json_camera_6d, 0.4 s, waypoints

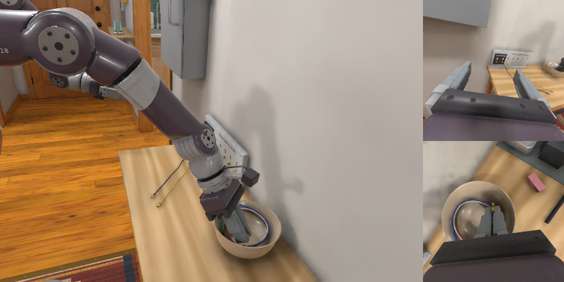R 66 198 600, 43 88 21, -40 40 -82, 7. L -288 -172 989, 97 20 16, 6 42 -90, 94. Base. Camera 499, 7 -89 -45
{"right": {"position": [0.066, 0.198, 0.600], "rotation": [0.806, -0.272, -0.526, -0.403, 0.398, -0.824], "gripper": 0.007}, "left": {"position": [-0.288, -0.172, 0.989], "rotation": [0.247, -0.884, -0.397, 0.057, 0.422, -0.905], "gripper": 0.094}, "base": [0.000, 0.000, 0.000]}

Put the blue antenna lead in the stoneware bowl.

{"right": {"position": [0.074, 0.212, 0.603], "rotation": [0.821, -0.236, -0.520, -0.404, 0.403, -0.821], "gripper": 0.022}, "left": {"position": [-0.288, -0.172, 0.989], "rotation": [0.246, -0.884, -0.397, 0.057, 0.422, -0.905], "gripper": 0.094}, "base": [0.000, 0.000, 0.000]}
